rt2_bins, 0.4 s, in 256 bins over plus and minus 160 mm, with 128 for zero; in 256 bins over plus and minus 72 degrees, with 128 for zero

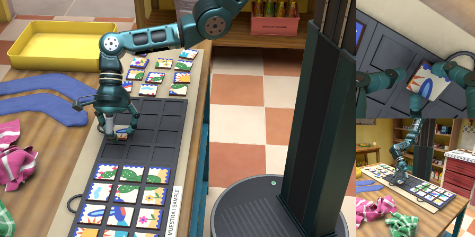R 564 -15 45, 2 4 -100, -43 -90 -5, 45, tips 0 -24 149, 30 18 153, -30 17 153. Base. Camera 680 946 879, -22 -74 -64, -95 32 -3

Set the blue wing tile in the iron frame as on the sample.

0 128 128 124 128 128 129 202 128 125 129 131 130 129 125 130 129 128 128 128
